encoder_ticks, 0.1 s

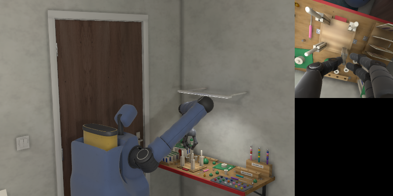R joints 130 19 -120 98 -67 28 68, 797 -38 151, 11 0 -99, -15 99 -1, 14, tips 0 -15 176, 15 26 178, -15 17 176. Torso joints 462. Base. Camera -1581 -1869 1049, 71 69 -16, 70 -72 -1
3522,2260,682,3164,1282,2371,2821,14,0,-15,176,15,26,178,-15,17,176,462,0,0,2048

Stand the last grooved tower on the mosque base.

3536,2263,687,3202,1300,2378,2780,26,0,-24,176,15,27,178,-15,21,177,462,0,0,2048
